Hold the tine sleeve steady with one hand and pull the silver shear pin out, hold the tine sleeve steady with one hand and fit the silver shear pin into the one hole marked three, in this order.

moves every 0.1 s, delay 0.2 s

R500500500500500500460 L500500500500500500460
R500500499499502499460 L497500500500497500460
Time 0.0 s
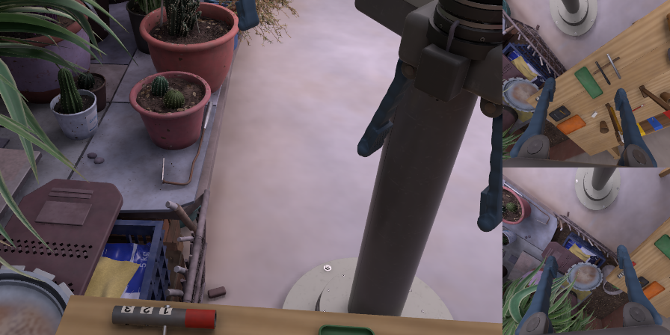C542 R487583435500600500568500426124e460533512 L544587345500600500568500427124e623526318

R499501498498506498460 L492501500499493500460
R498501494495513495460 L481503501499484500500
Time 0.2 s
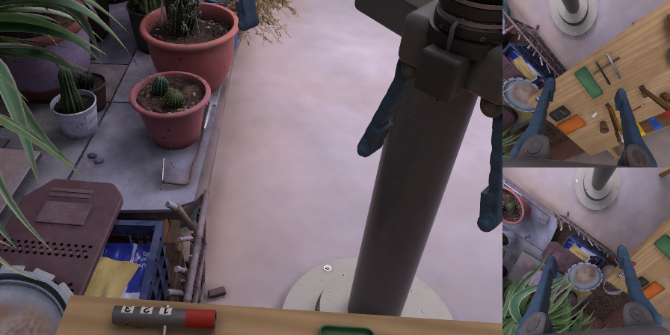C542 R487583435500600500568500426124e460533512 L544587345500600500568500427124e623526318

R497502490492520492468 L470506501498474501460
R496503486489528489500 L459509502497464501471
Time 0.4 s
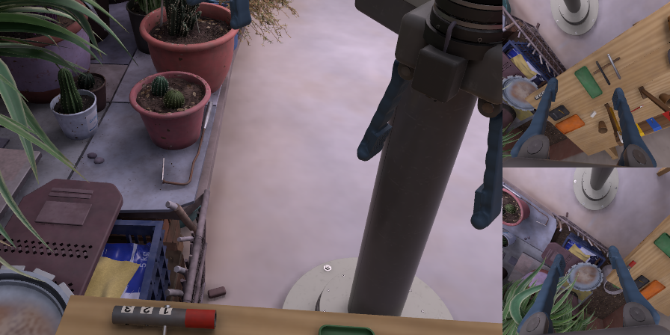C542 R487583434501600499565498424084e460534513 L543587345500600500571500429103e622526318

R495504483487535487500 L450512502496456502500
R495504481486539485500 L445515503496452503500
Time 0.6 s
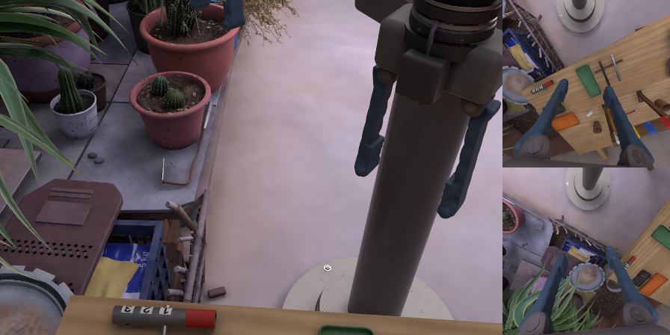C542 R486584433505600494556492418071e459536514 L538588345500600499580499440070e618525318

R495504480485541483500 L443518503496449503500
R495504480486541480500 L444520502496449504500
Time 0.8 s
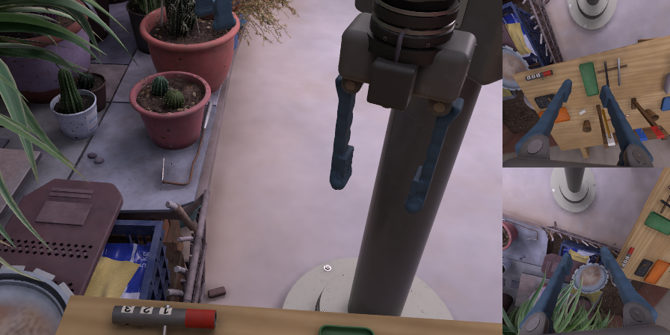C542 R486584430510598486539483409060e458541516 L530590346500600496592498461060e610523318

R494503480487540477500 L445523502496448505500e445503510
R494503480488539475500 L446526502496448506500
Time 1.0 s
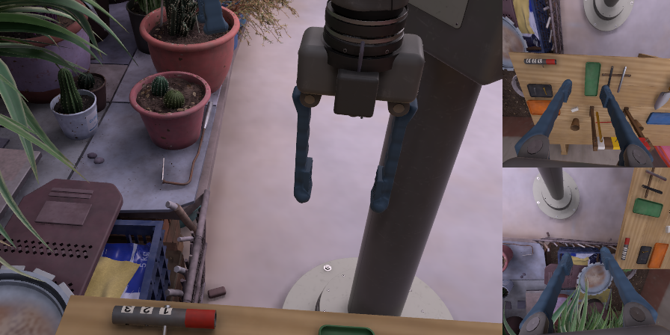C542 R485585427515596475516473405060e458548519 L521592346501600494599499488060e601522319

R494503479489538473500 L448529502496448507500
R495503479490537471500 L450533502496448507500
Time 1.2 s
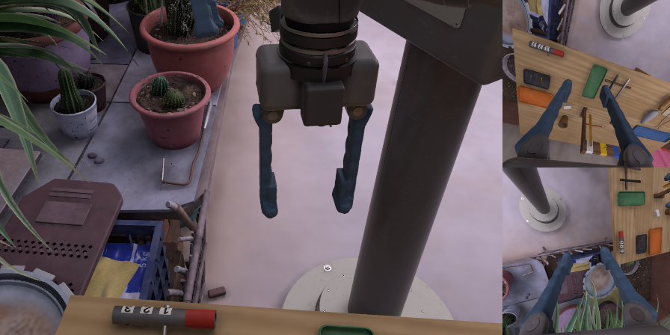C542 R484585424520591465491466406060e458554522 L513596346501600492599501516060e591523320

R495503479491536469500e508547514 L453536502496449507500
R495503480492534468500 L455540501496449508500
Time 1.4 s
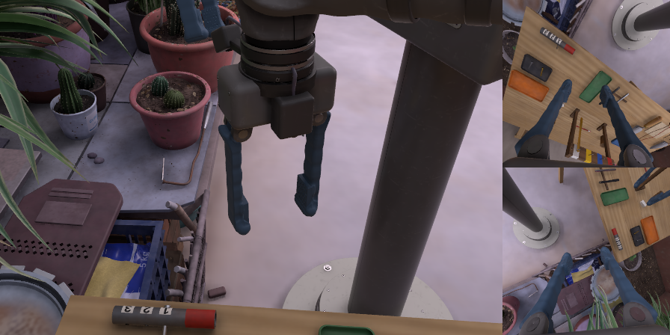C542 R483586420525586455467464413060e458561525 L504600346500599490590504543060e583524322

R495502480493532466500 L458543501496449509500
R495502480494530464500 L462548500496450509500
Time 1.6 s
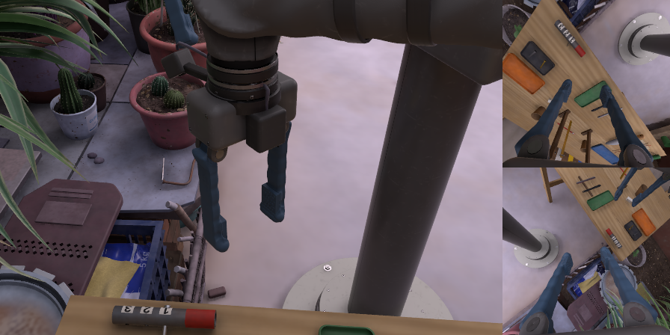C542 R483586417529579446445468423060e459568527 L497606347500599488574508566060e575527324

R495502480494528462500 L465553501496452509500
R495502481495526463500 L469555501496459508500
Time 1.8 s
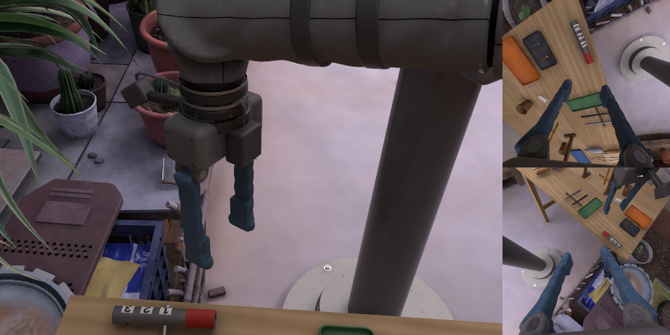C542 R482587414533571438427478435060e461575529 L490613347500599486553512584060e568531325

R495502482495524465500 L474556501497468507500
R496501486496519471500 L480549500498479505500
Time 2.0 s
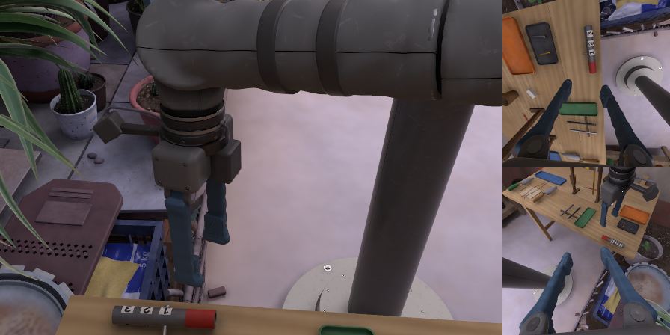C542 R481587411537562431415493448060e463582530 L485621347500599484529516595060e562537327

R497501489497514479500 L486538499
R498501494498509487500 L491525499499495502500
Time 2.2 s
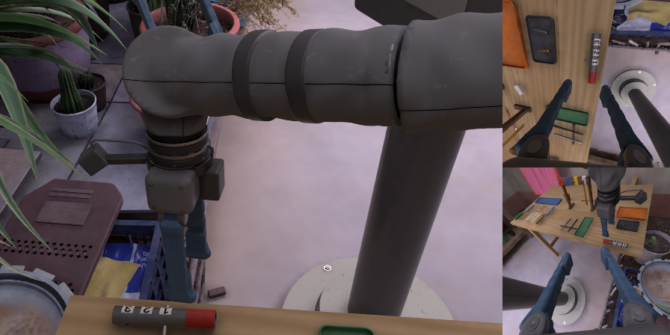C542 R480587408539554425409508459060e465588531 L481630347500598482511518598060e557543329

hold
R500500499
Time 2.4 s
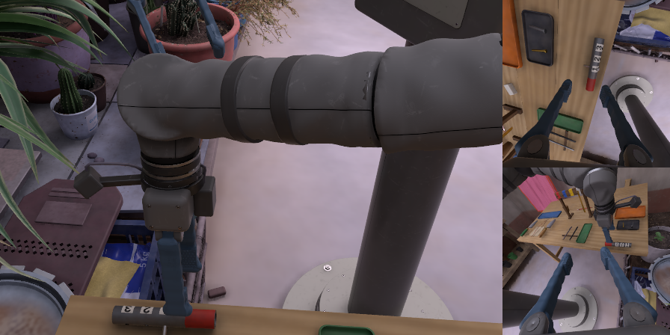C542 R480587406539548421408519466060e467592531 L478636347500598481505519598060e554547331

hold
hold
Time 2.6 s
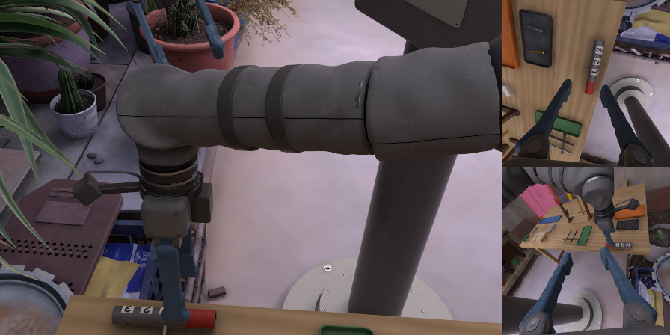C542 R480587406539546420408522468060e468594532 L478638347499598481504519598060e553549331

L500501500500500500484
L501506500
L501512500
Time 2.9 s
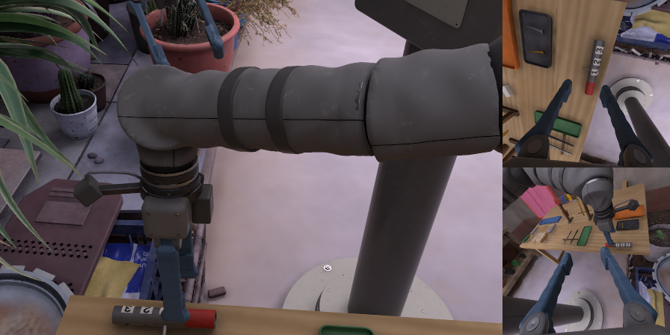C542 R480587406538546420408522468060e468594532 L478638347499598481504519598060e553550331

L502522501
L502530501500501500491
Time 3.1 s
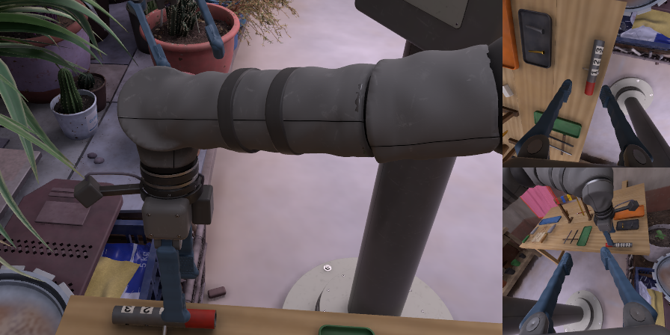C542 R480587406538546420408522468060e468594532 L478639347499598481504519598058e553550331

L502533501
L501532501500500500494
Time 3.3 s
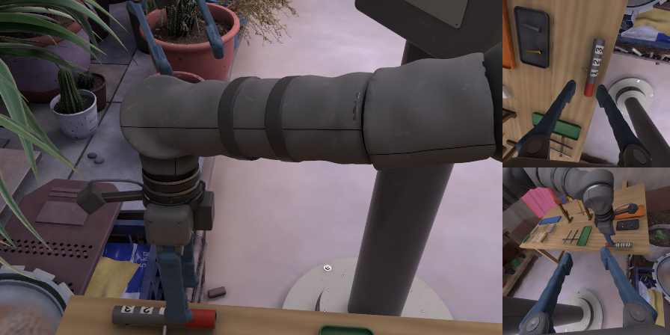C542 R480587406538546420408522468060e468594532 L478642347499598481504519598041e553551331

L500527501
L500521500
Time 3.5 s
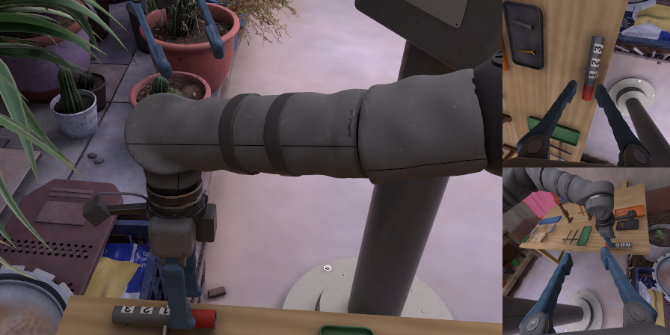C542 R480587406538546420408522468060e468594532 L478648347500598481505519598036e552554331

L500515500
L500509500
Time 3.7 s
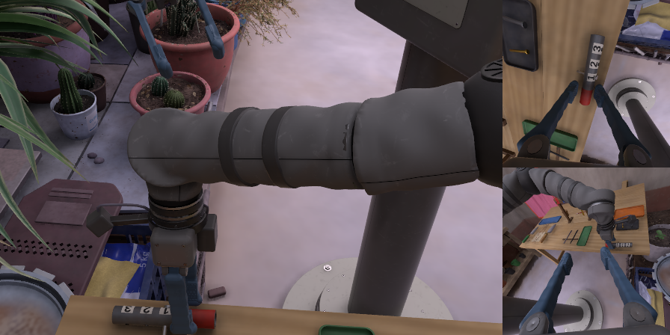C542 R480587406538546420408522468060e468594532 L478652347500598481504519598034e551557332

L500505500
L500504500500500500466
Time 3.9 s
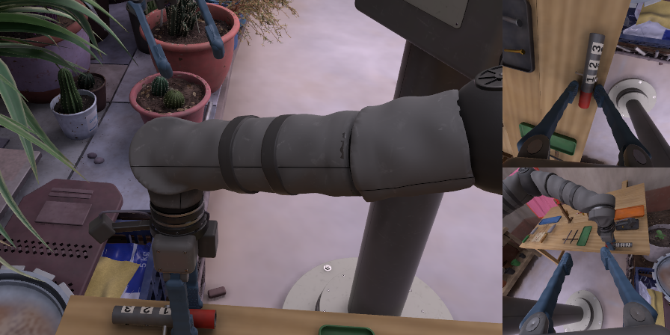C542 R480587406538546420408522468060e468594532 L478654347500598481504519598034e551559332

hold
hold
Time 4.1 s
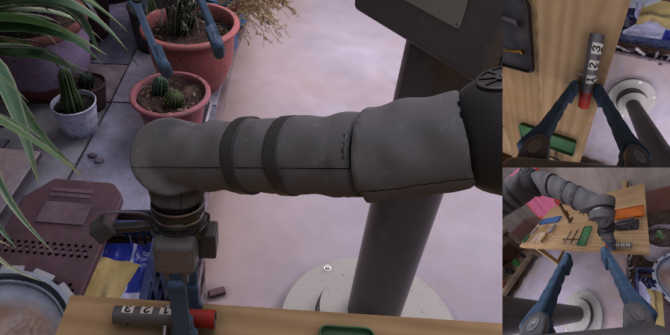C542 R480587406538546420408522468060e468594532 L478654347499598481504519598034e551559332

hold
hold
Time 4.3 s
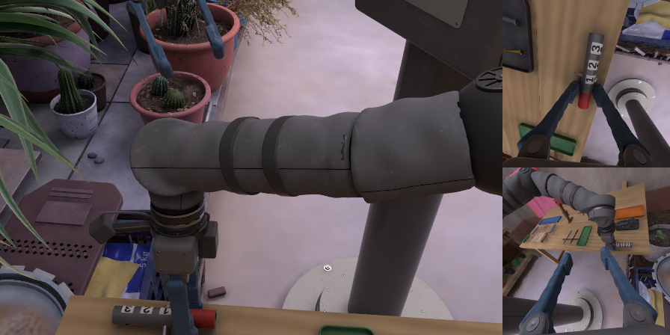C542 R480587406538546420408522468060e468594532 L478655348499598481504519598025e551560332

hold
hold
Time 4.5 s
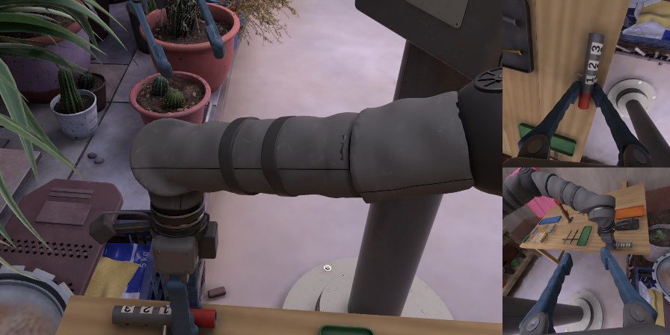C542 R480587406538546420408522468060e468594532 L478655348499598481504519598024e551560332

L500500499
L500496499
L500490499
L500483500
L500481501
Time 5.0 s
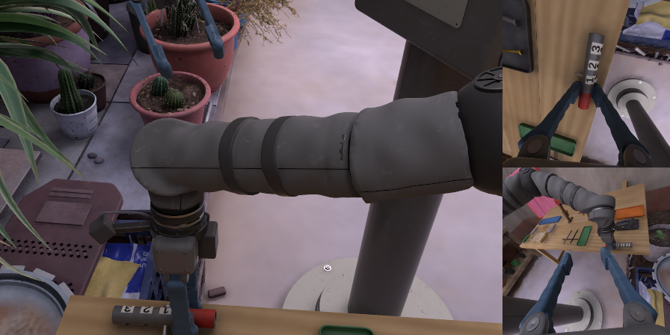C542 R480587406538546420408522468060e468594532 L478655347499598481504519598024e551560332

L500483501
L500489500
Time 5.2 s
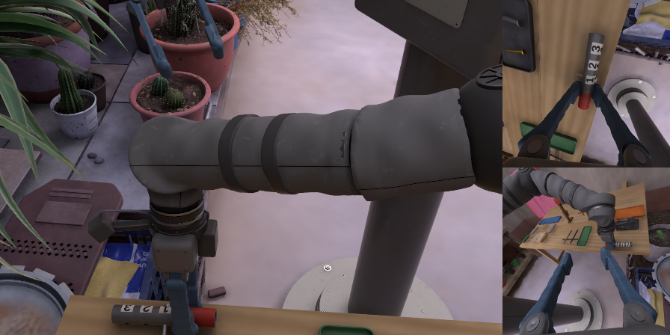C542 R480587406538546420408522468060e468594532 L478653347500598481504519598024e551558332

L500494500
hold
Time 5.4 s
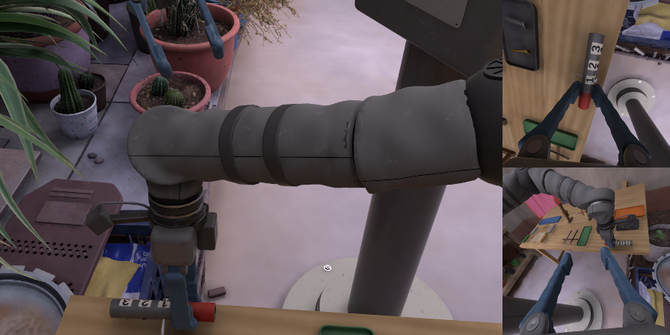C542 R480587406538546420408522468060e468594532 L478650347500598481504519598024e552557332

hold
hold
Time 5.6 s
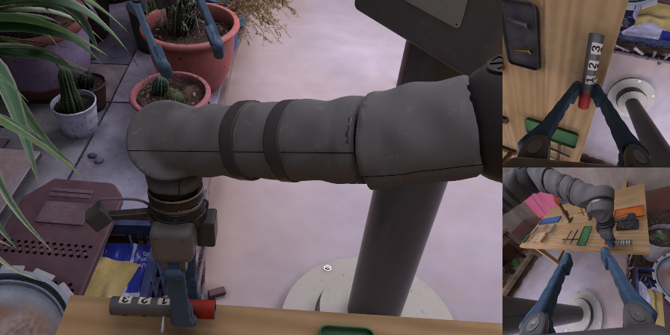C542 R480587406538546420408522468060e468594532 L478649347500598481504519598024e552556332

R500500498500501496500 L500495500500500501500
R500501496499503490500 L501490500501500503500
R499501492499505481500 L502480499504499506500
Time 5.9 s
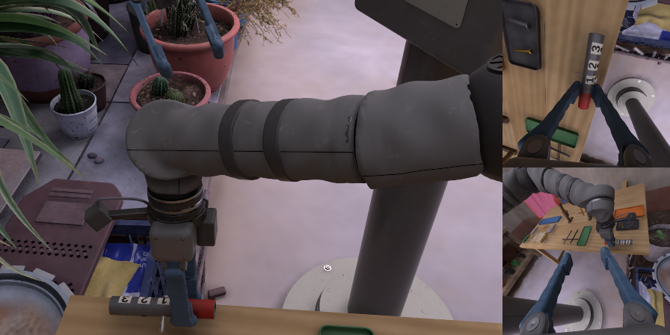C542 R480587406538546420408522468060e468594532 L478649347500598481504519598024e552556332

R498501488499508472500 L503471499508498510500
R497501483498510463500 L504462498513496515500
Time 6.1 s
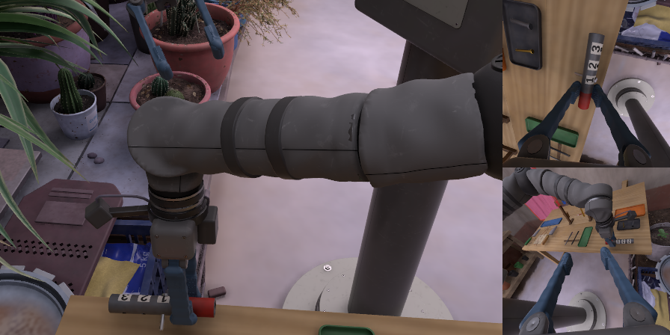C542 R480588405540544419409527470060e468595531 L478647347498598481504519598024e552555331

R496502480498512457500 L505456498517495520500
R495503474498511458500 L508452497521494523500
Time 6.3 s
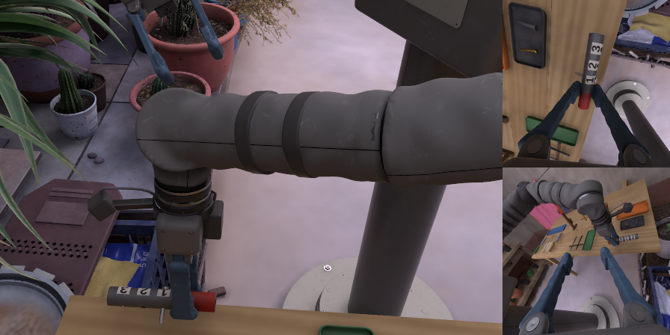C542 R479588403542537418413541473060e469598531 L479643347493599485502515599024e556554328

R494505467498510463500 L510450497524493525500
R493508456499507473500 L513450495526493526500
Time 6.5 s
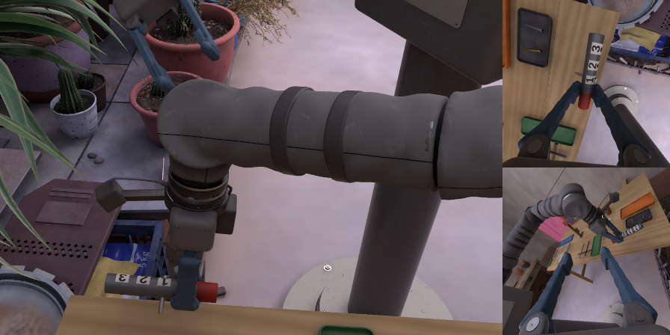C542 R479588400545526414423560478060e472603529 L480636347482598494498506600024e564553323

R492510447499505482500e507521452 L516450494528493526500
R492512439 L519451492529494526500
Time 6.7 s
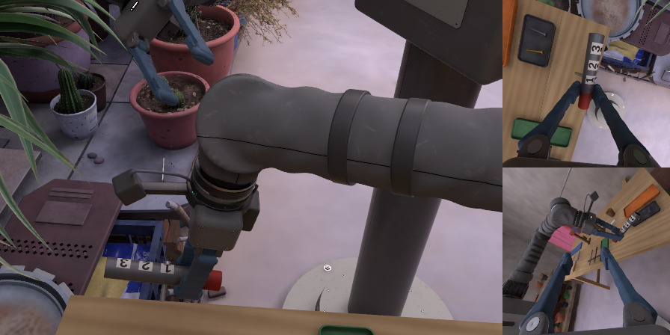C542 R478589395545517412436574482060e475609525 L481628347469595505494493600024e576554317

R494514434 L522454490529495525500
R497514433 L523459488527495523500
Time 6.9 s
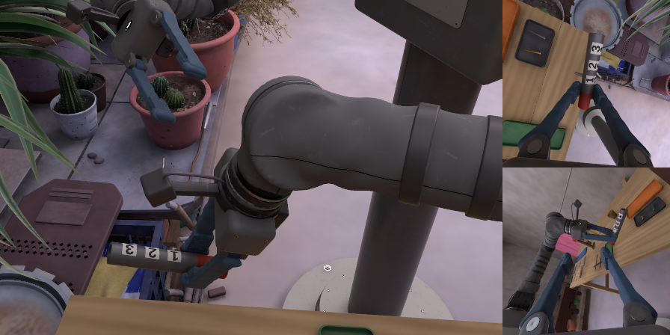C542 R477590386544512411443580483060e476613519 L484620346456588517493477597024e590557313

R501513434 L523465488525496520500
R506511438 L519474490519497516500
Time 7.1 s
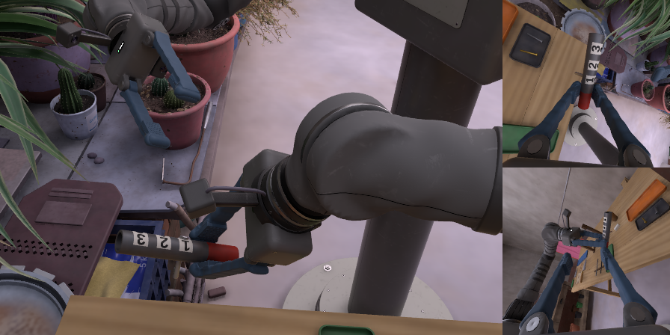C542 R476592376544511411445581483060e476614509 L487613345444578529494462592024e603560312

R511509444 L514482492514498511500
R513507452 L508489496508499507500
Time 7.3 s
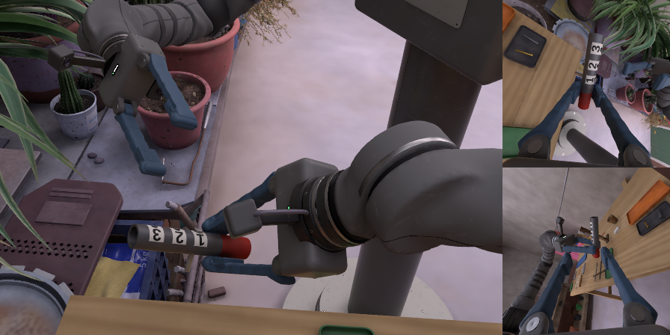C542 R476595366544511411445581483060e476614499 L491608343435567537497449586024e614563312

R514506461
R512504471
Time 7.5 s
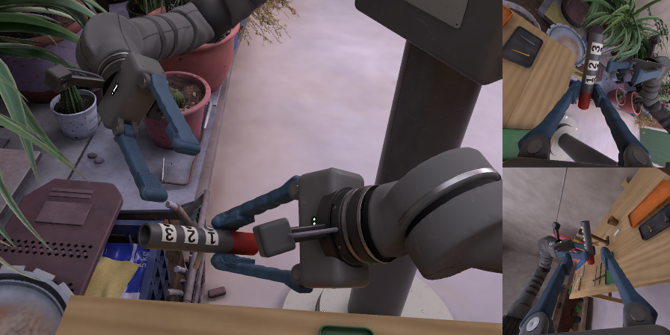C542 R478596357544511411445581483060e477613491 L493605342431560541499443582024e621564312

R509503480
R505502488
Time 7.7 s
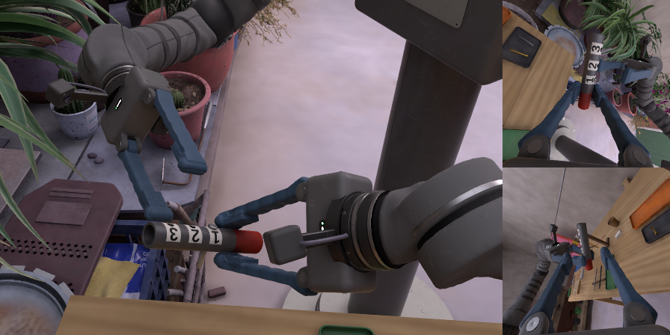C542 R480597350544511411444581483060e478613485 L494604342430558542500442581024e623564312

hold
R501500498
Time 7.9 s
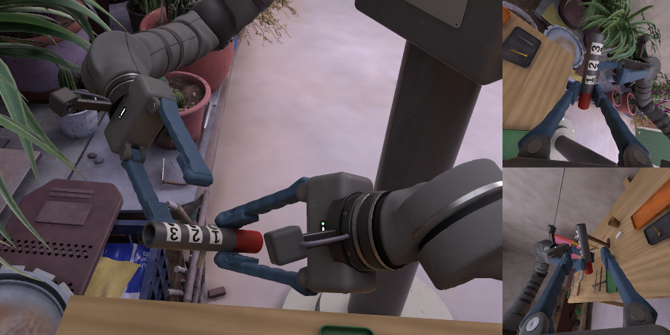C542 R482597347544511411444581483060e479612482 L494604342430558542500441581024e623565313

hold
hold
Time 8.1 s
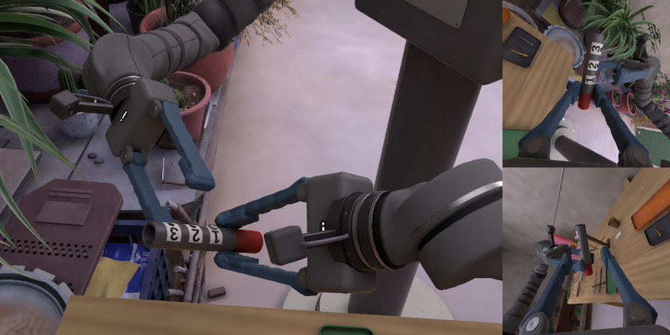C542 R482598346543511411444581483060e480612481 L494604342430558542500441581024e623565313

R502501495
R505502488
R510503477
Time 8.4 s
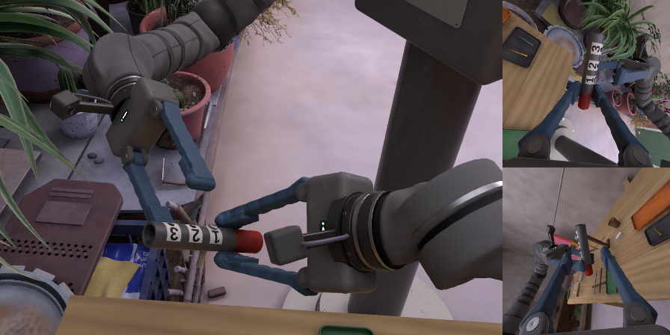C542 R482597346543511411444581483060e480612481 L494604342430558542500441581024e623565313

R514504468499500499500
R515504466
